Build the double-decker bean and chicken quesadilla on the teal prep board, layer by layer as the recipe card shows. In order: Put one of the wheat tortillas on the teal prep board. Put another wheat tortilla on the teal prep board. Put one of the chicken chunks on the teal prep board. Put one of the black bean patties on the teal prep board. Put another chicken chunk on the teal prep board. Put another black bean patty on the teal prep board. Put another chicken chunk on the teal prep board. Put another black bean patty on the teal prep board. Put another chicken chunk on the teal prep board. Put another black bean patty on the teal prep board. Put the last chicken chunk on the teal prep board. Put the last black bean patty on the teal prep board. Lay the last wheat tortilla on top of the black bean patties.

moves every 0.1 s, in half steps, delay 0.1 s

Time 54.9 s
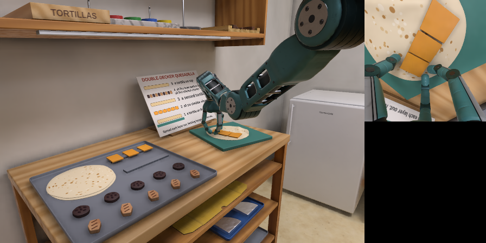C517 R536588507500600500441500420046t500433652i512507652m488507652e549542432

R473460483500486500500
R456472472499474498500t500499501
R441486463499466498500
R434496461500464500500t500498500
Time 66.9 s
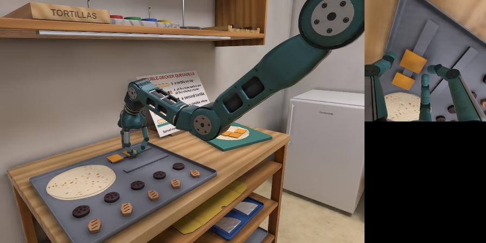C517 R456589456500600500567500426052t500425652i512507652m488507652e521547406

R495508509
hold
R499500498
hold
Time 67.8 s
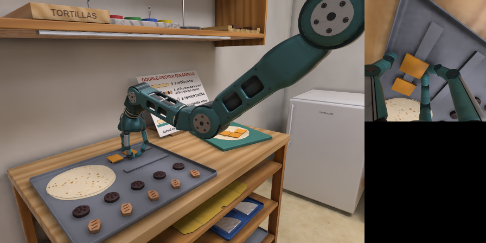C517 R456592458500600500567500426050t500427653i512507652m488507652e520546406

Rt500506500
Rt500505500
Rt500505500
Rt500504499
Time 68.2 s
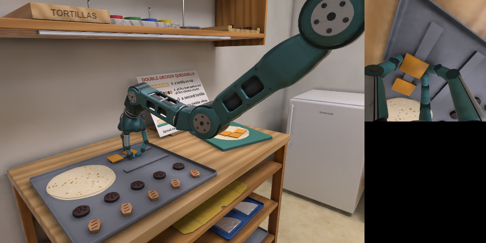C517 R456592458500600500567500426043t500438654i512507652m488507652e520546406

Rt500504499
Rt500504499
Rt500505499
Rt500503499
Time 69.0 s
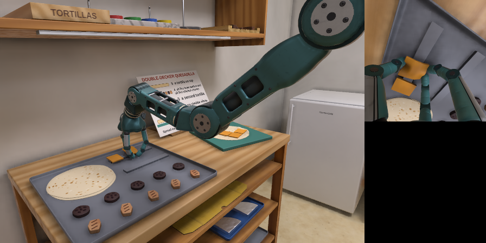C517 R456592458500600500567500426038t500446652i512507652m488507652e520546406

R520444512500508500500
R542446522500516500500
R566466536500526500500
R584490548499532498500
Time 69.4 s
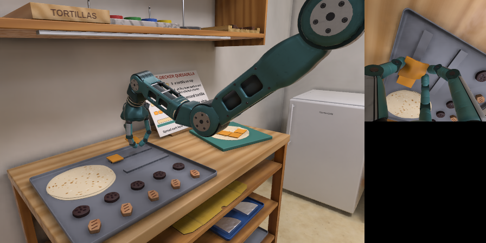C517 R460581460499600501563501422038t500446652i512507652m488507652e521545408

R590500553499534498500
R592500551499536498500
R590500550499536498500
R589500548500536500500
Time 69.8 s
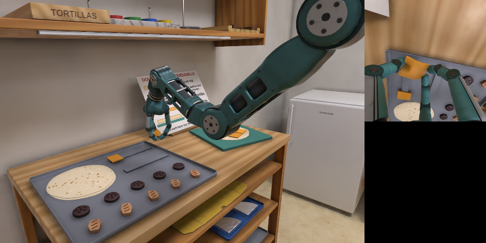C517 R479579471499600500540500409038t500446652i512507652m488507652e529549412

R588500550502536499500
R588500550500536497500
R586500548499536498500
R586500548500536500500
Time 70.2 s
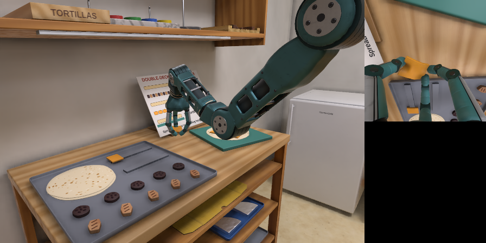C517 R499579482500600500514500401038t500446652i512507652m488507652e537551417

R585500549502536499500
R586500548502536499500
R588500550500536500500
R589500551500534500500
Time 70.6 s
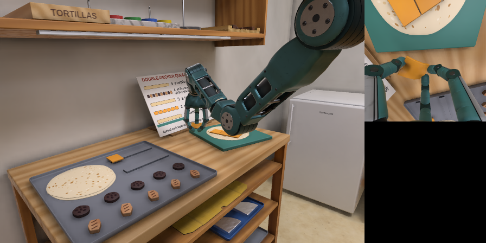C517 R518579492499600500486500401038t500446652i512507652m488507652e544550422

R589498551500534497500
R589500548500536497500
R588500550502536499500
R584502548500534500500
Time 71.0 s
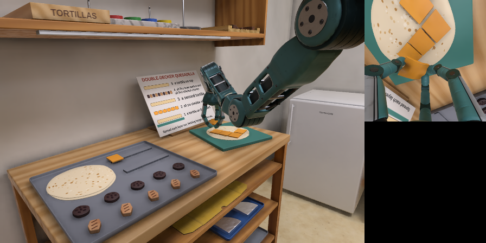C517 R538579503500600500460500408038t500446652i512507652m488507652e551546429

R566512536498528501500
R546524524497518503500
R524532514495510504500
R511534507495504504500
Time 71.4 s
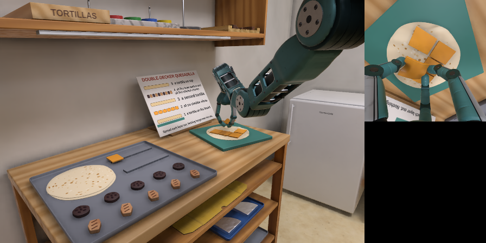C517 R553582511498600498442497419038t500446652i512507652m488507652e557541436

R501522502497500503500
R500506500
R500500500
hold
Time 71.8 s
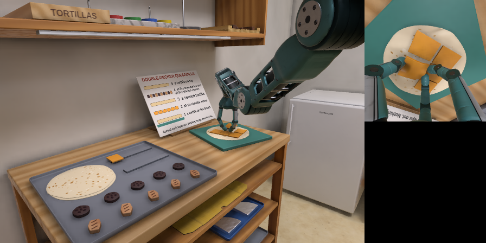C517 R554587512496600495441494420038t500446652i512507652m488507652e559540437

hold
Rt500492500
hold
Rt500493500
Rt500496500
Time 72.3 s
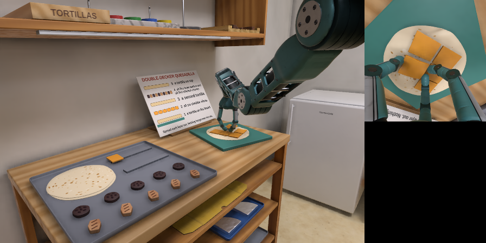C517 R554587512496600496441494420042t500440652i512507652m488507652e559540437

Rt500496500
hold
Rt500497500
Rt500497500
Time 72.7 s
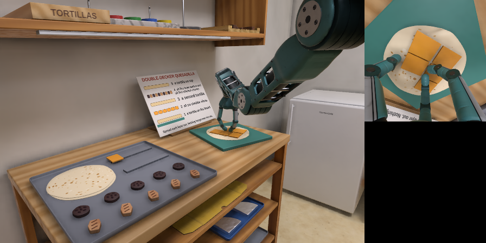C517 R554587512496600496441494420046t500434652i512507652m488507652e559540437

hold
Rt500498500
Rt500498500
hold
R499496498t500498500
R495480497505500496500
R485464491508498494500t500498500
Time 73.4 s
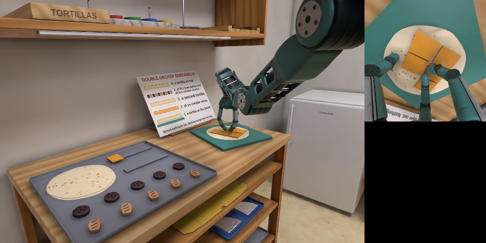C517 R554586512497600496441495420049t500430652i512507652m488507652e559540437

R460466473506486495500
R432478455503474497500t500498500
R417490447502470499500
R411498446500470500500t500498500
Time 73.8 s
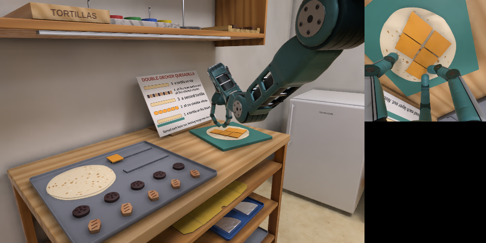C517 R543580505500600501451501413050t500428652i512507652m488507652e554545431

R410502445497468500500
R412502443497468500500t500498500
R413500445500468500500
R410500445500468500500
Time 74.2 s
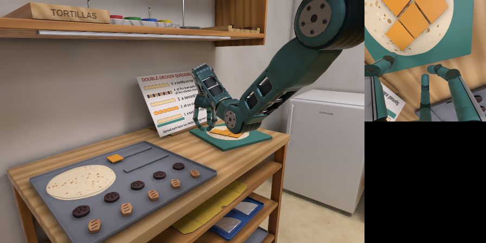C517 R524580493500600500474500404051t500426652i512507652m488507652e546550423

R410500445498468501500
R412500443498468501500
R413500445498468501500
R410500445498466501500
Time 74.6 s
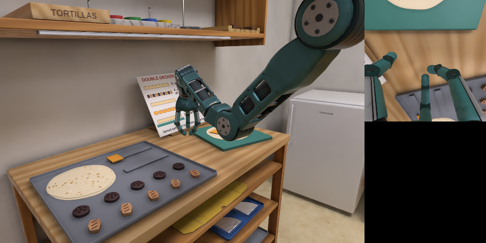C517 R504580481500600500498500400052t500425652i512507652m488507652e539552416

R411500446500466500500
R410500445500468500500
R412500443498468501500
R413498445500468503500
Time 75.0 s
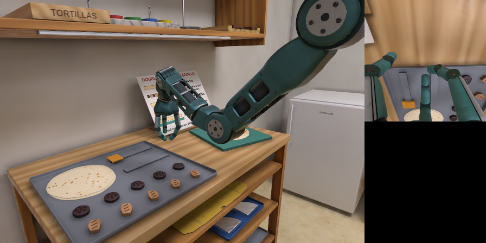C517 R484580469501600500524500403052t500425652i512507652m488507652e531552411

R413500445501468502500
R410500445500470500500
R410500445498470501500
R413500445498470501500
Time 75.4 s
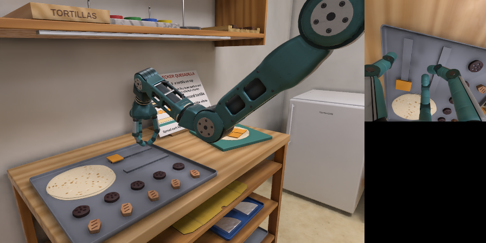C517 R464580457501600500546500411052t500425652i512507652m488507652e523548406

R414502446501470502500
R421508451501470502500
R449520467498480501500
R474528485
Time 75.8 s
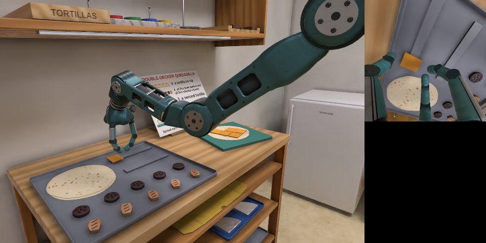C517 R446582446501600500565500424052t500425652i512507652m488507652e514543402

R491522495
R497510500
R500504500501500502500
hold
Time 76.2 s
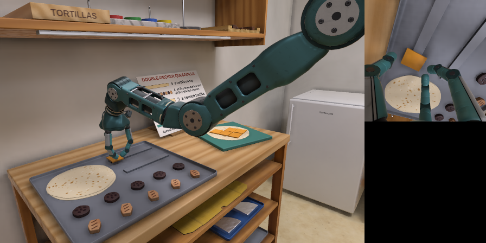C517 R444586444500600500566500424052t500425652i512507652m488507652e513542401

hold
R503516503
R502530506500498500500
R498530510
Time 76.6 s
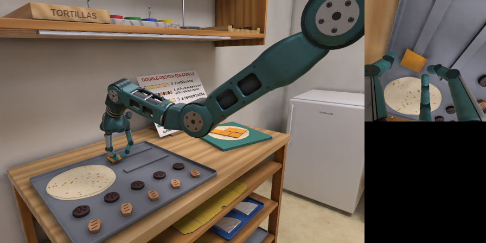C517 R445588445500600500566500425052t500425652i512507652m488507652e513543401

R493520511
R495508507
hold
hold
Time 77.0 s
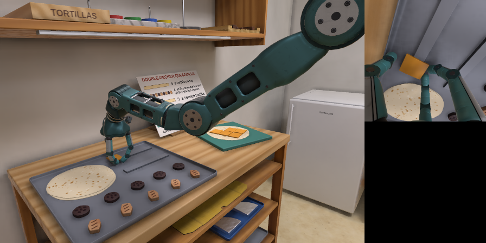C517 R444592446500600500566500425052t500425652i512507652m488507652e513542401

R500500500
Rt500509501
Rt500510502
Rt500510501
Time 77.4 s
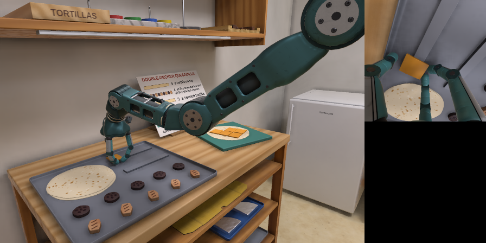C517 R444592446500600500566500425048t500430653i512507652m488507652e513542401

Rt500508500
Rt500506500
Rt500506500
Rt500506499
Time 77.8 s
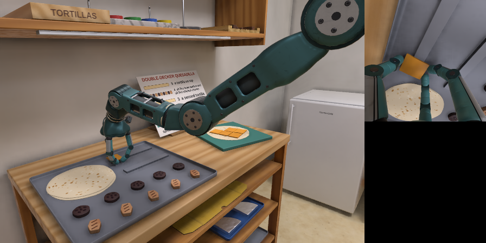C517 R444592446500600500566500425042t500440654i512507652m488507652e513542401

Rt500506499
Rt500504499
hold
hold
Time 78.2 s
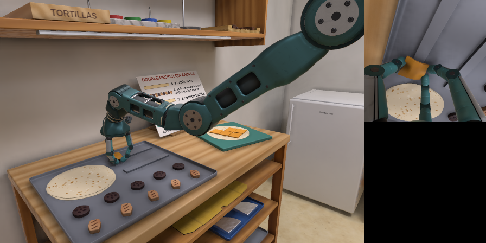C517 R444592446500600500566500425038t500446652i512507652m488507652e513542401

Rt500499500
hold
R500496500
R500476500
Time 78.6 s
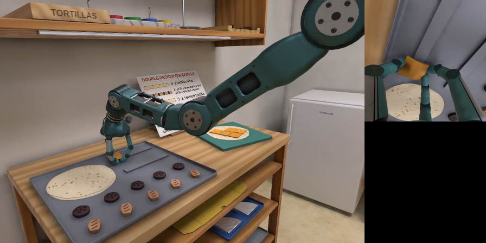C517 R444592446500600500566500425038t500445652i512507652m488507652e513542401

R504456505500502500500t500501500
R525446518500508500500
R549448535500518500500
R570468551499526498500
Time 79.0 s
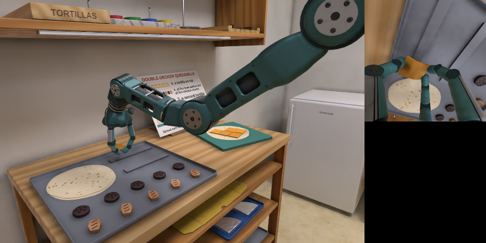C517 R447582449499600501563501422038t500446652i512507652m488507652e513541403

R585488562499532498500
R590500565499534498500
R588500565500534500500
R588500565500534500500
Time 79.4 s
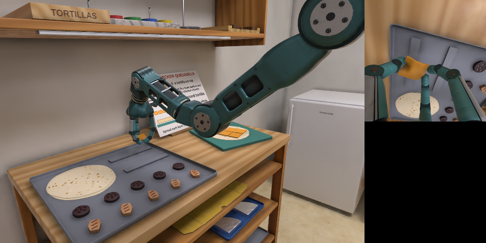C517 R466579462499600500542500409038t500446652i512507652m488507652e521545408

R589500564500536497500
R589502564500536497500
R589500564500536500500
R589500564500536500500
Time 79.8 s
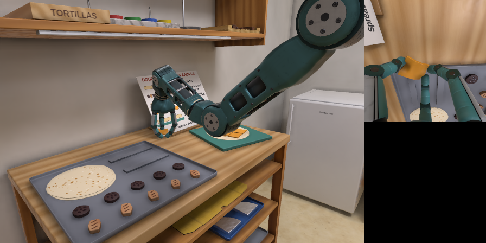C517 R485579476500600500516500401038t500446652i512507652m488507652e529548414

R588500565502536499500
R588498565502534499500
R589498564500534500500
R589500564499536498500
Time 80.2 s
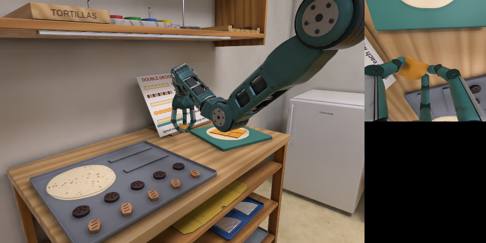C517 R505579491499600500489500401038t500446652i512507652m488507652e536547421

R590500565500536497500
R588500565502534499500
R588500565502534499500
R589498564500534500500
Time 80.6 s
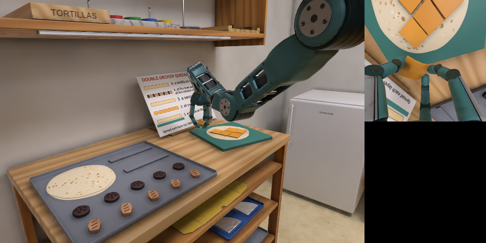C517 R525580505500600500463500407038t500446652i512507652m488507652e543542430

R585500562500532500500
R570512551500526500500
R552524538498520501500
R529532523495512504500
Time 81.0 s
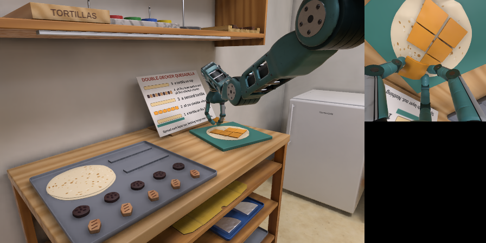C517 R542581517499600498443498418038t500446652i512507652m488507652e550533439

R513534510494504505500
R504524502
hold
hold
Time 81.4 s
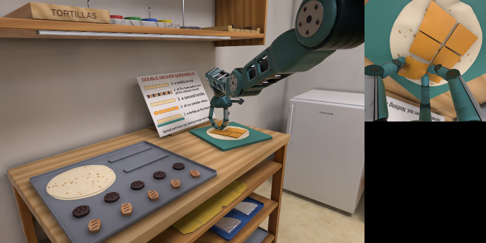C517 R545587519496600495441494420038t500446652i512507652m488507652e553526444

hold
hold
Rt500492499
Rt500491499
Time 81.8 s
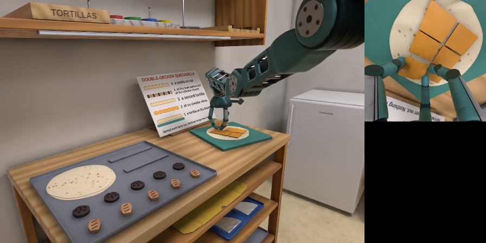C517 R545587519497600495441494420038t500446652i512507652m488507652e553527443

R500500500
Rt500496500
hold
hold
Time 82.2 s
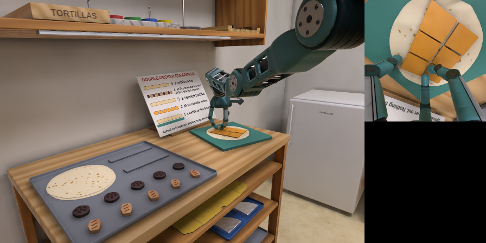C517 R545587519497600495441494420045t500436652i512507652m488507652e553527443

Rt500498500
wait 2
R497476500503500497500t500494501
R491456492506498495500t500494501
R466456471506488495500
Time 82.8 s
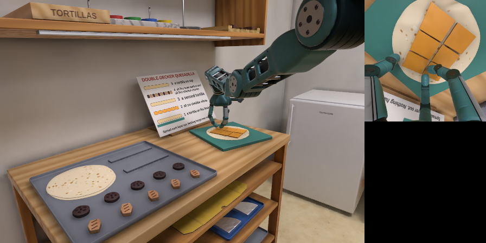C517 R544584519498600497441496420048t500431652i512507652m488507652e553527443

R440466449505478496500
R421480436502472499500
R416494432500470500500
R413500432500468500500
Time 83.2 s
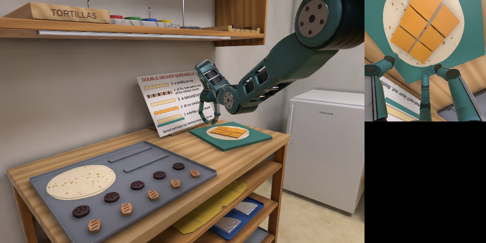C517 R531577508500600501455500411050t500428653i512507652m488507652e547538435

R413502432500468500500
R413502432497468500500
R413500432497468500500
R414500431498468501500
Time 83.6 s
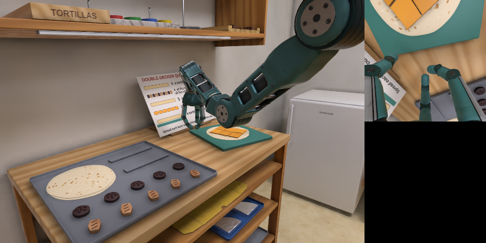C517 R511578493500600500478500402050t500428653i512507652m488507652e540546425

R414500431498466501500
R416500432500466500500
R414500434500466500500
R413500432498468501500
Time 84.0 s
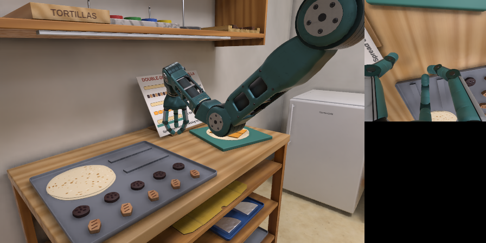C517 R492578478500600501504501400050t500428653i512507652m488507652e533549416

R413500432498468501500
R413500432500466500500
R416500432500466500500
R416500432498468501500
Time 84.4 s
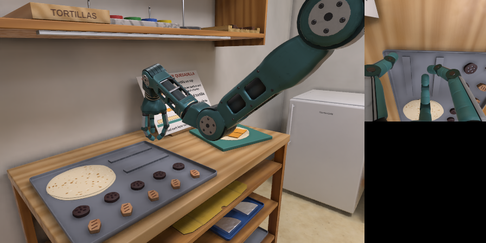C517 R473578463501600501529500404050t500428653i512507652m488507652e525548409

R413500432498468501500
R413500432498468501500
R414500431500468500500
R416498432501470502500
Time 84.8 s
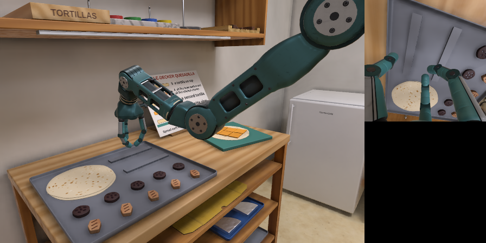C517 R454578448501600500552500414050t500428653i512507652m488507652e517545403

R414498434500470503500
R414502434498470501500
R419506437498470501500
R445518455501480502500
